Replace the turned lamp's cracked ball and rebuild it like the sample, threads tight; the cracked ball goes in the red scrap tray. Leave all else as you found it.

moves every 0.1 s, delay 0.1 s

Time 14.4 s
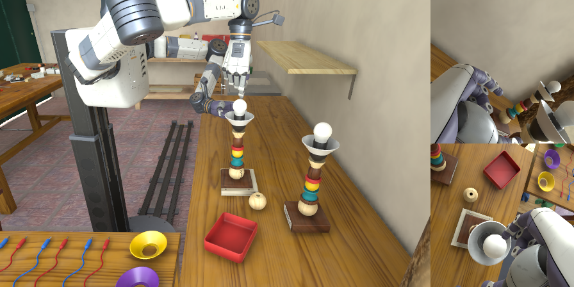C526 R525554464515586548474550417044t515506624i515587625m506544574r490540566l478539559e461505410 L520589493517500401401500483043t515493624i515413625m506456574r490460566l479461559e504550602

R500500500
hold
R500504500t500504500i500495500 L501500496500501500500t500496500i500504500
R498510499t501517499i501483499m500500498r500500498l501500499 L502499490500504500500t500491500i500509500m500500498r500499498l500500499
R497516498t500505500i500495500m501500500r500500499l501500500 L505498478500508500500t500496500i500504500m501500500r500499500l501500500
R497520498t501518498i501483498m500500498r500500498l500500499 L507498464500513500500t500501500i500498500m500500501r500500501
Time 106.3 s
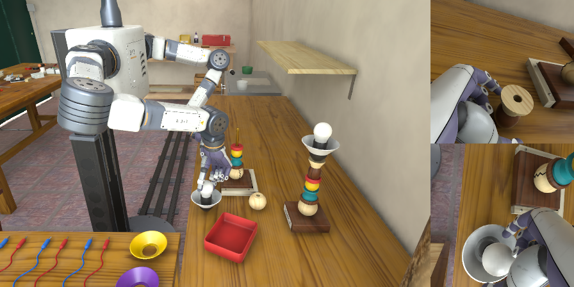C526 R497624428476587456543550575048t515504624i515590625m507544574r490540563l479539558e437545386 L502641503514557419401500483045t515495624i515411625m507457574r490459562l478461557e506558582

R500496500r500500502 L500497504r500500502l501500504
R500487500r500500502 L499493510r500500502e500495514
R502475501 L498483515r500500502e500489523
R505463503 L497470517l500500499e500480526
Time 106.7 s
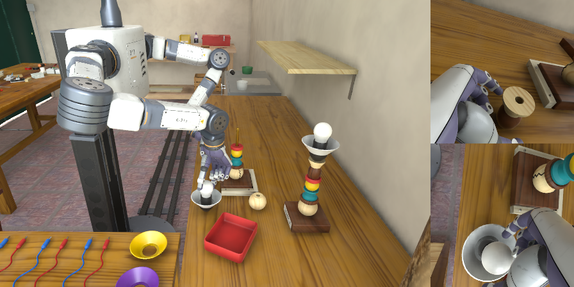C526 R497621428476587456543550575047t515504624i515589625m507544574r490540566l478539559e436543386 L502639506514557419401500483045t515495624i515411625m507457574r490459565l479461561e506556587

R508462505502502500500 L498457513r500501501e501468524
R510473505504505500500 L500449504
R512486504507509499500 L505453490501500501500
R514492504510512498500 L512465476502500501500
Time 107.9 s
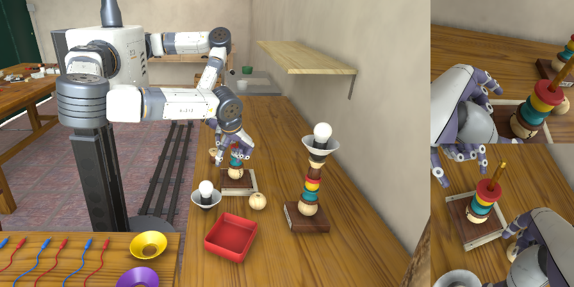C526 R515606438475597504579518558047t515504624i515589625m507544574r490540566l478539559e437543386 L519617474513563424401500483045t515495624i516411625m507457574r490460566l479461560e507536564

R520499509512516497500 L507517477e496513475
R520499509513516496500 L504515483e497513482
R518499510512514496500 L502510489
R516500508510512497500
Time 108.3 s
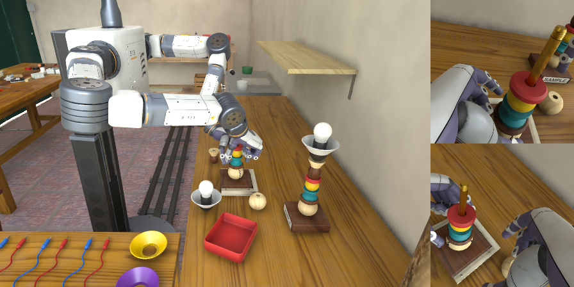C526 R524605443482595526591505542047t515504624i515589625m507544574r490540566l478539559e437546386 L522623465513564424401500483045t515495624i516411625m507457574r490460566l479461560e506541556

R512500505507509498500 L500501499
R506500503504505499500
hold
hold
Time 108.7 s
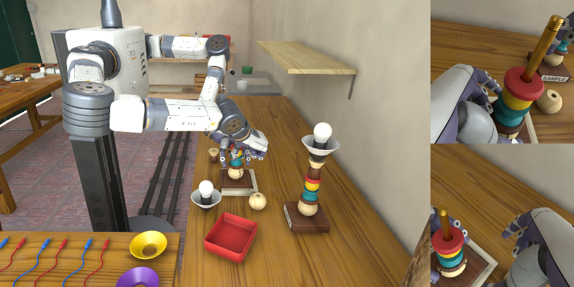C526 R529605445488593536595500532047t515504624i515589625m507544574r490540566l478539559e437547386 L522624464513564424401500483045t515495624i516411625m507457574r490460566l479461560e506541556

hold
Lt500489500i500512500
hold
Lt500489500i500511500
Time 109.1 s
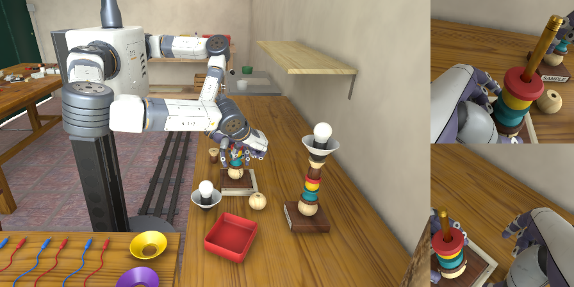C526 R528605445488593536595500532047t515504624i515589625m507544574r490540566l478539559e437547386 L521624464513564424401500483033t515487625i515421626m507457574r490460566l479461560e506541556

Lt500499500i500501500
Lt500492499i500509499m500500498r500499498l500499498
Lt501484497i502517497m500500497r500500497l501500497
Lt501480497i502520496m500500497r500500497l501500497
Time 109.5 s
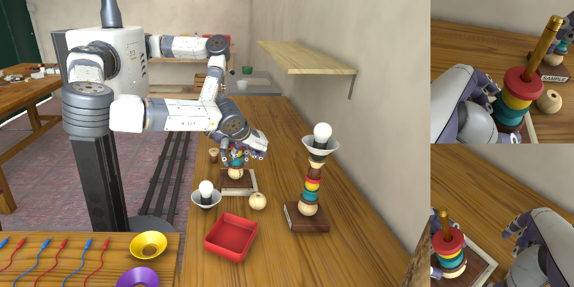C526 R528605445488593536595500532047t515504624i515589625m507544574r490540566l478539559e437547386 L521624464513564424401500483030t515485624i515422625m507457572r490460564l479461558e506541556

L500499500t501477496i502523495m500500497r500500497l501500497
L500493500m500500497r500500497
L500483500t502477496m500500497r500500497l500500498
R500500500 L500468500m500500497r500500497l500500498e499469501
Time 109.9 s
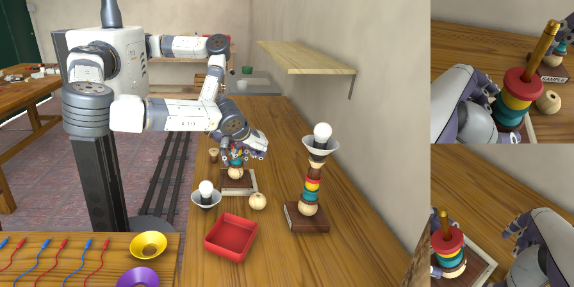C526 R528605445488593536595500532047t515504624i515589625m507544574r490540566l478539559e437547386 L522621464513564425401500483030t515485624i515423625m507457568r490460561l479461555e506539556

L500455500e496455499
L500446500m500500497r500499497l500499498e493446502
L499445500e489445503
L500444500e485444503
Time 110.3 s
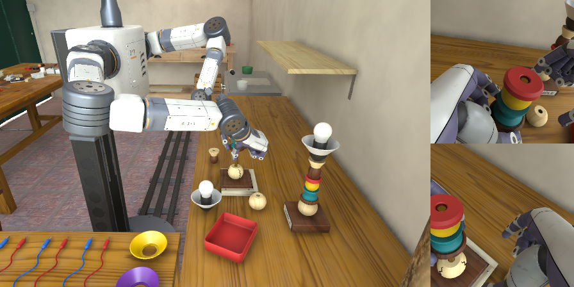C526 R528605445488593536595500532047t515504624i515589625m507544574r490540566l478539559e437546387 L521601464513564424401500483030t515485625i514423625m507456565r490459557l479460552e503519557

R500501501 L500447501t501477495m500499498r499499499l500499499e482446504
R498505506 L500458506e484457508
R495512512 L500470513e488469514
R492522522 L500485528r500498499l500499499
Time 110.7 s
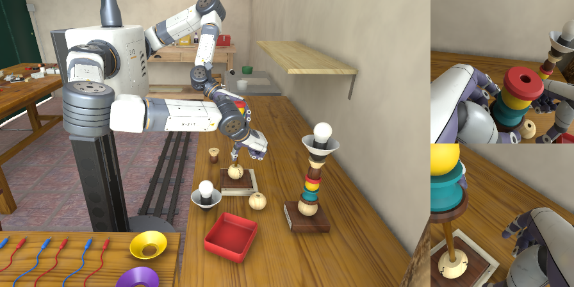C526 R528607447488593536595500532047t515504624i515589625m507544574r490540566l478539559e438547387 L521583467513564425401500483030t515485624i514423625m507455563r490459557l478459551e497500560

R490531530 L501496542
R491534529e511509506 L501502550
R492533524e511508506 L500503550
R494529516 L500503539
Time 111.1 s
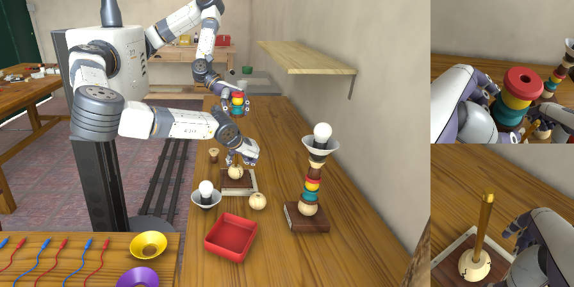C526 R524620458488593536595500532047t515504624i515589625m507544574r490540566l478539559e442550389 L522583485513564424401500483030t515485624i514423625m507455563r490457556l478458551e497498576

R495526512 L499502524e497496519
R496523507 L500500510e497495506
R497519506 L500500503
R499511503
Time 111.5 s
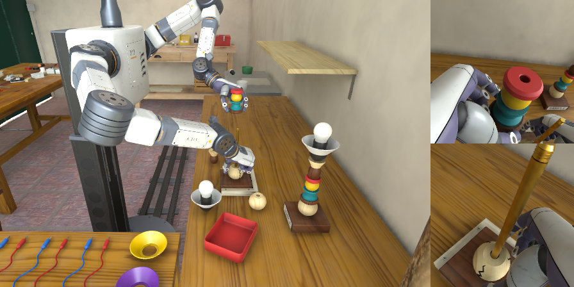C526 R522630462488593536595500532047t515504624i515589625m507544574r490540566l478539559e444554391 L522583492513564424401500483030t515485624i514423625m507455563r490457556l478458551e497497582

hold
L500500500t500478496
hold
hold
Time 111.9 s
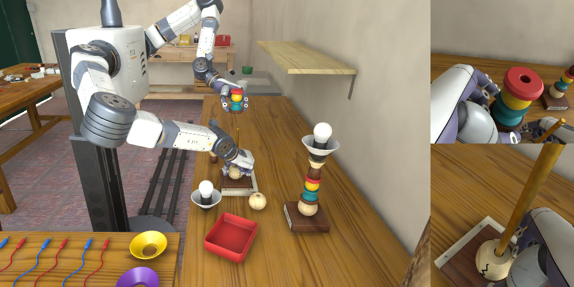C526 R522631463488593536595500532047t515504624i515589625m507544574r490540566l478539559e445555391 L522583492513564424401500483030t515485624i514423625m507455563r490457556l478458551e497497582

R500500500
Rt500506500i500494500
R499500501t500512500i500488500
R498499501t500511500i500488500
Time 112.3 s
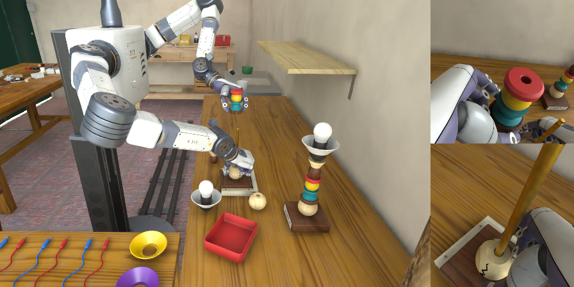C526 R522631463488593536595500532039t515510624i515583625m507544574r490540566l478539559e445555391 L522583492513564424401500483030t514485624i514423625m507455563r490457556l478458551e497497582

Rt501500500i500498500
Rt501503500i501496500m500500499r500500499l501500499
R500500500t501509499i501492499m500500497r500500497l501500497
Rt500510499i500490499
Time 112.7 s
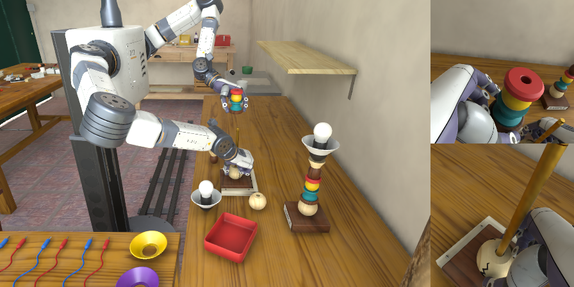C526 R522631463488593536595500532033t515513624i516579625m507544572r490540565l479539558e444554391 L522583492513564425401500483030t514485624i514423625m507455563r490457556l478458551e497497581

Rt500511499i500489499m500500497r500500497l501501497
R500499500m500500497r500500497l501501497
R500492500m500500497
R500482500m500500497r500500497l500500498
